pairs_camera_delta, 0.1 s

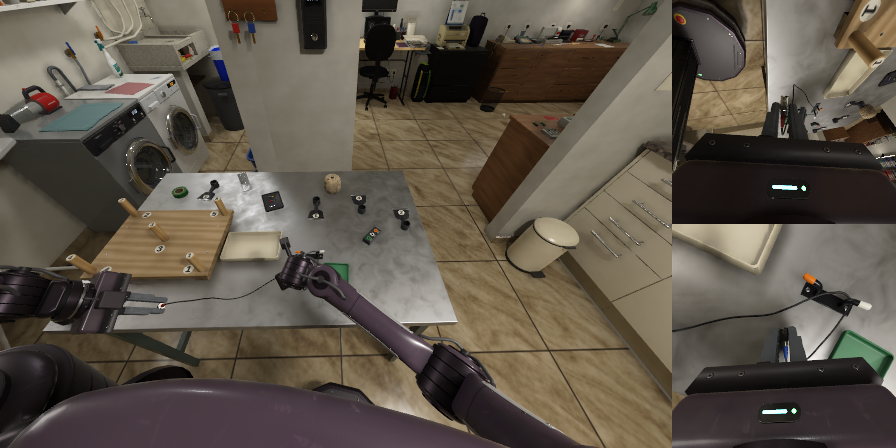R -128 164 728, -17 24 95, 86 -43 27, 12. L -408 187 514, 50 35 79, -5 -90 44, 12. Base. Head 12 49. Camera 683, 0 -66 -75

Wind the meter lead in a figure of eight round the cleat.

R: position x=-1 y=+0 z=+0 grip=-12 | L: position x=+39 y=-53 z=-1 rotation rx=+6.9 ry=+1.9 rz=+3.6 grip=-12
